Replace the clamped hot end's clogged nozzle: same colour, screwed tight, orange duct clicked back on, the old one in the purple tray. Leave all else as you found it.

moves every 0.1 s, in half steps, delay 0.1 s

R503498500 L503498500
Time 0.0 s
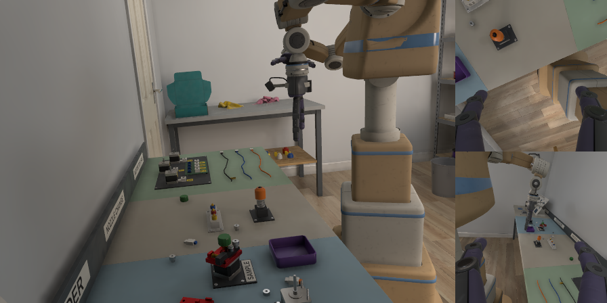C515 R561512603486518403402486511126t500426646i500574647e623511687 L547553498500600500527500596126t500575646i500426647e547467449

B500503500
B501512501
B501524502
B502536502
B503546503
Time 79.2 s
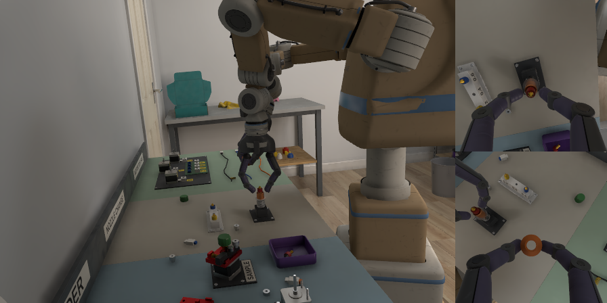C515 R511576518463587467435501576021t500481645i500519645e549503592 L517587483500600500599500489022t500520646i500481647e515476445

L503498500500442500500
L503496500500416500500
L501496498500400500500
L501498498500392500500
L503498500500390503500
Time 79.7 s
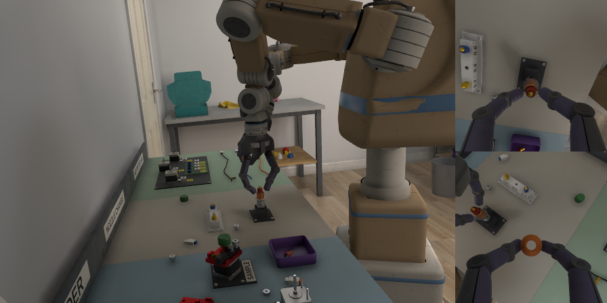C515 R511576518463587467435501576021t500481645i500519645e549503592 L517587483501600500590499543022t500520646i500481647e513479443

L503498500499388502500
L503498500500390500500e494518492
L501498498500392500500
L501498498500392500500
L503498500500388500500
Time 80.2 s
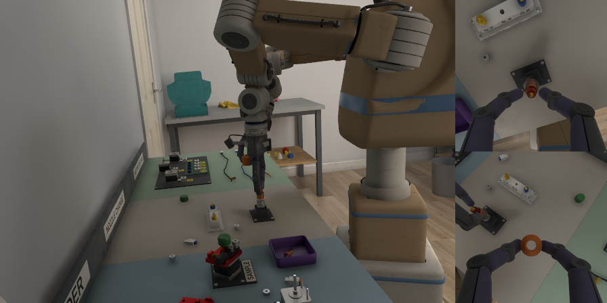C515 R511576518463587467435501576021t500481645i500519645e549503592 L517587483501600500513500599022t500520646i500481647e511484440

L503498500500388503500
L503498500499388502500e495518496
L503496500500392500500
L503496500500392500500
L503498500500390500500
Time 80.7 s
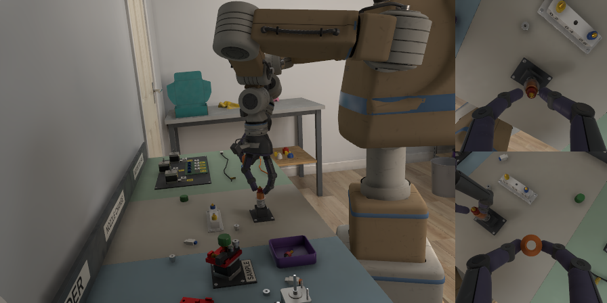C515 R511576518463587467435501576021t500481645i500519645e549503592 L517587483500600500424500565022t500520646i500481647e510489438

L501498498500390500500e498514496
L501498498500390500500
L503498500499390502500e499498502
L503498500499388502500
L503496500500390500500e500500500
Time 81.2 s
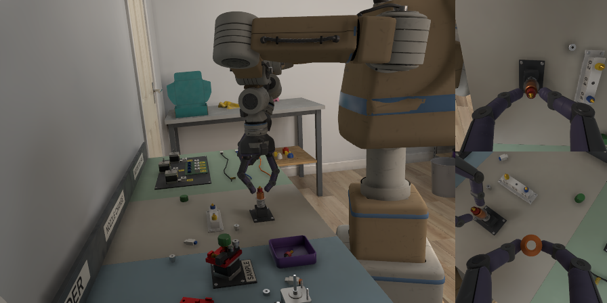C515 R511576518463587467435501576021t500481645i500519645e549503592 L517587483500600500404500471022t500520646i500481647e509493437

L503498500502390501500e500496500
L501498498502390501500
L501498498500390500500e500500500
L501496498500390500500e500496500
L503496500500392500500t500496500i500505500
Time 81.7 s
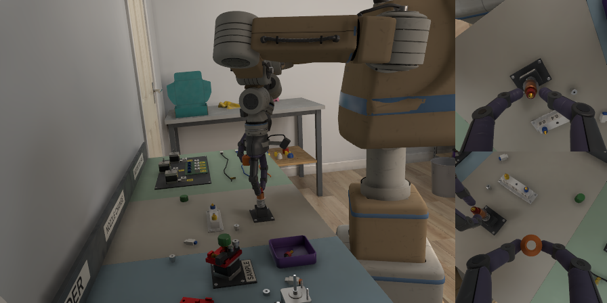C515 R511576518463587467435501576021t500481645i500519645e549503592 L517587483500600500472500404022t500520646i500481647e509493437

L504498498500404500500e500506500
L501498498500424500500t500496501i500505500e502496504
Rt500536478i500451465 L503498500500456500500t500496501i500506500
L503498500500484500500t500495500i500506500
Lt500494499i500500499
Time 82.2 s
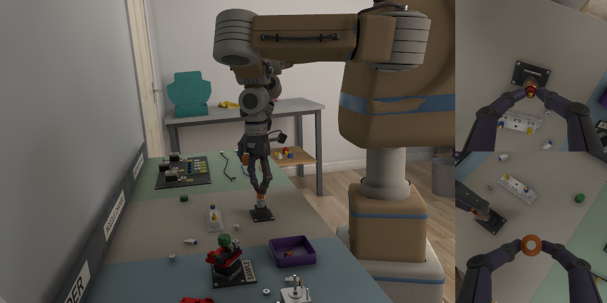C515 R511576518463587467435501576021t500481645i500519645e549503592 L517587483500600500545500411013t500515647i500485647e509492437

Lt500496498i500507497
L501498498502506501500t500490496i500516493
L501498498500530500500t500485492i500525488e502490504
L501496498500558500500t500484492i500525487
L503496500500584500500
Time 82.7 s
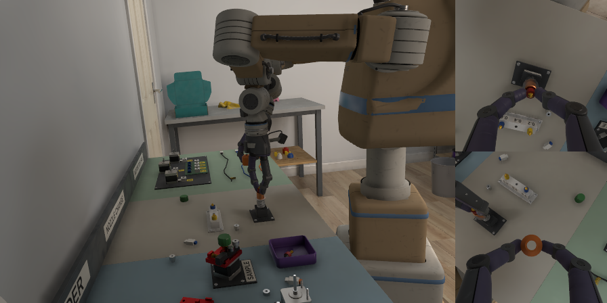C515 R511576518463587467435501576021t500481645i500519645e549503592 L517587483500600500538500408008t500512646i500487647e509492437

L503496500500600500500i500525488
L503496500500608500500e505480509
L503496500500610500500
L503496500500612500500
L501496498500608500500e507482511
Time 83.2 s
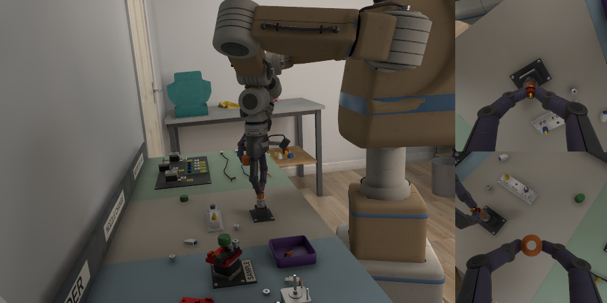C515 R511576518463587467435501576021t500481645i500519645e549503592 L517587483500600500452500412008t500512646i500488646e510487439

L501496498500610500500
L503496500500608500500
L503496500500610500500
L504496498500610500500e510478513
L503496497500612500500
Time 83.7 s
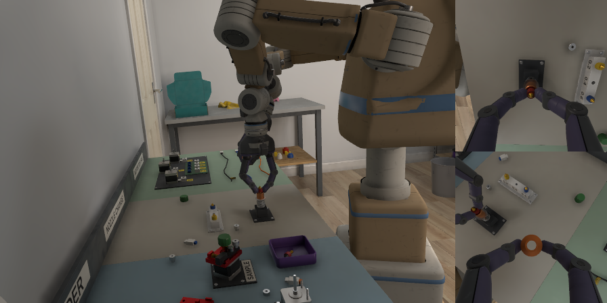C515 R511576518463587467435501576021t500481645i500519645e549503592 L517587483500600500400500491008t500512646i500488646e512483441

L503496497500610500500
L503496497500610500500
L503496500500612500500e502496504
L503496500500610500500
L503496497500610500500e498504499
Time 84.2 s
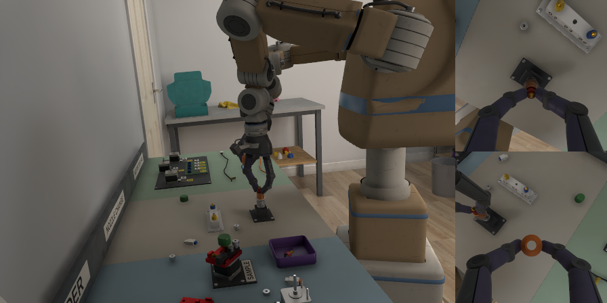C515 R511576518463587467435501576021t500481645i500519645e549503592 L517587483501600500447500585008t500513646i500488646e514478444

L503496497500610500500
L503496497500608500500e500502500
L503496497500612500500e500502500
L503496497500612500500
L503496497500612500500e498502499
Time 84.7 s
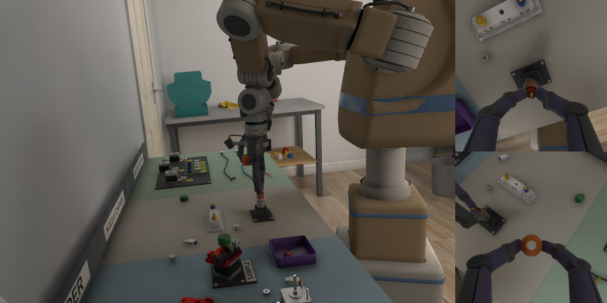C515 R511576518463587467435501576021t500481645i500519645e549503592 L517587483501600500533500594008t500513646i500488646e514478444

L503496497500612500500
L503496497500608500500e497506497
L503496497500606500500t500487494i500518492
L501498498500594500500t500496499i500506498
L503496497500576500500t500501500i500499500
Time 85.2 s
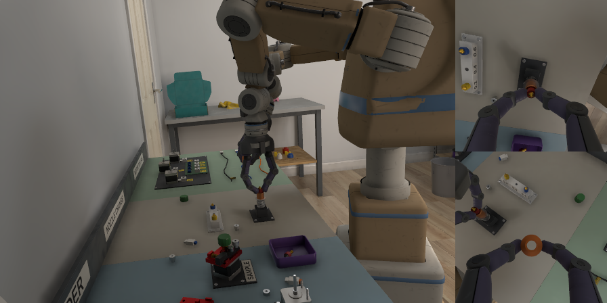C515 R511576518463587467435501576021t500481645i500519645e549503592 L517587483500600500597500523008t500513646i500488647e514478444

L503496497500544500500t500503500i500497500
L501498498t500505500i500496500
Lt500506500i500495499
Lt500504500
Lt500501500i500498500
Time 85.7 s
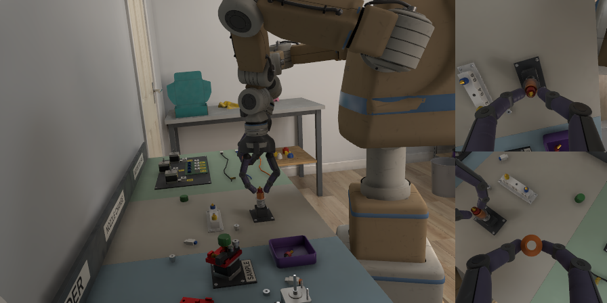C515 R511576518463587467435501576021t500481645i500519645e549503592 L517587483500600500599500487019t500518646i500483647e515477445

hold
L503498500500484500500
L503498500500456500500
L501496498500428500500
L501496498500406500500
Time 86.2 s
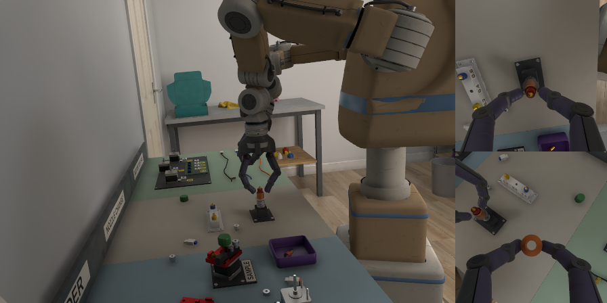C515 R511576518463587467435501576021t500481645i500519645e549503592 L517587483500600500600500501022t500519646i500481647e514477445

L501498498500394500500
L501498498500388503500
L503498500500388503500
L503498500500392500500
L503498500500388500500
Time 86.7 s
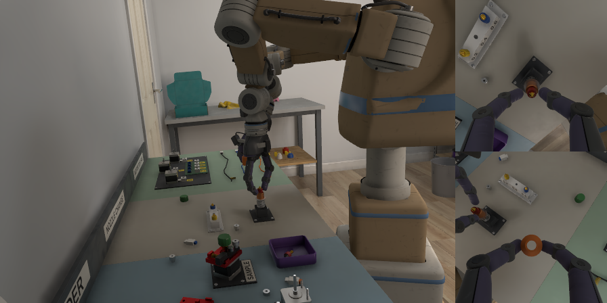C515 R511576518463587467435501576021t500481645i500519645e549503592 L517587483500600500559500581022t500519646i500481647e512482441

L501498498500390500500e495516493
L501498498500388500500
L503496500500390500500
L504498498499388502500
L501498498499390502500
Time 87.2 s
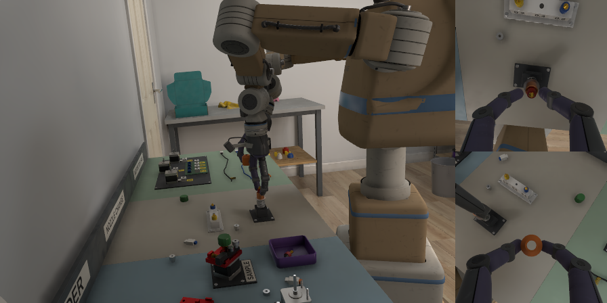C515 R511576518463587467435501576021t500481645i500519645e549503592 L517587483501600500463500593022t500519646i500481647e510487439

L503498500500388500500
L503498500502388501500e498516496
L501498498500390500500
L501496498500392500500
L503496500500390500500e502498504
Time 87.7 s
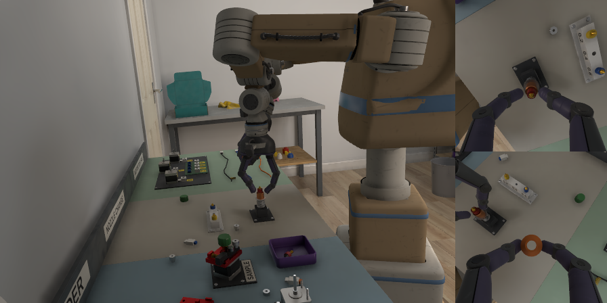C515 R511576518463587467435501576021t500481645i500519645e549504592 L517587483500600500402500518022t500519646i500481647e509492437

L503498500500390500500
L503498500500388500500
L503498497500388500500e503498503
L501498498499390502500
L503496500500392500500e500500500
